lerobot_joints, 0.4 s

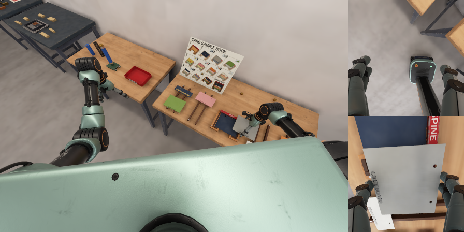R joints -18 52 90 52 -72 39, 336 -519 924, 0 -1 -100, 77 -64 0, 123, tips 0 -70 146, 12 69 147, -12 70 147. L joints 32 10 81 9 -112 88, 566 305 1072, 0 0 -100, 0 -100 0, 126, tips 0 75 145, 12 -74 147, -12 -74 147. Torso joints 919. Base. Camera 115 -9 1660, 44 -5 -90, -12 -99 0
{"right_j1.pos": -17.7, "right_j2.pos": 52.5, "right_j3.pos": 89.8, "right_j4.pos": 52.0, "right_j5.pos": -72.0, "right_j6.pos": 39.4, "right_grip.pos": 97, "right_thumb_x.pos": 0.0, "right_thumb_y.pos": -70.2, "right_thumb_z.pos": 146.2, "right_index_x.pos": 11.5, "right_index_y.pos": 69.5, "right_index_z.pos": 146.7, "right_middle_x.pos": -11.5, "right_middle_y.pos": 69.8, "right_middle_z.pos": 147.0, "left_j1.pos": 31.5, "left_j2.pos": 9.8, "left_j3.pos": 80.6, "left_j4.pos": 9.0, "left_j5.pos": -112.2, "left_j6.pos": 88.3, "left_grip.pos": 100, "left_thumb_x.pos": 0.0, "left_thumb_y.pos": 75.1, "left_thumb_z.pos": 145.4, "left_index_x.pos": 11.5, "left_index_y.pos": -74.1, "left_index_z.pos": 146.5, "left_middle_x.pos": -11.5, "left_middle_y.pos": -74.1, "left_middle_z.pos": 146.5, "t1.pos": 919.4, "forward.pos": 0.0, "left.pos": 0.0, "turn_left.pos": 0.0}

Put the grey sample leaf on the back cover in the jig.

{"right_j1.pos": -12.8, "right_j2.pos": 39.8, "right_j3.pos": 96.5, "right_j4.pos": 39.2, "right_j5.pos": -82.1, "right_j6.pos": 43.2, "right_grip.pos": 86, "right_thumb_x.pos": 0.0, "right_thumb_y.pos": -66.3, "right_thumb_z.pos": 147.6, "right_index_x.pos": 11.5, "right_index_y.pos": 65.9, "right_index_z.pos": 148.5, "right_middle_x.pos": -11.5, "right_middle_y.pos": 66.4, "right_middle_z.pos": 148.6, "left_j1.pos": 31.5, "left_j2.pos": 9.8, "left_j3.pos": 80.6, "left_j4.pos": 9.1, "left_j5.pos": -112.2, "left_j6.pos": 88.3, "left_grip.pos": 100, "left_thumb_x.pos": 0.0, "left_thumb_y.pos": 75.2, "left_thumb_z.pos": 145.4, "left_index_x.pos": 11.5, "left_index_y.pos": -74.1, "left_index_z.pos": 146.5, "left_middle_x.pos": -11.5, "left_middle_y.pos": -74.1, "left_middle_z.pos": 146.5, "t1.pos": 919.4, "forward.pos": -0.1, "left.pos": 0.1, "turn_left.pos": 0.0}
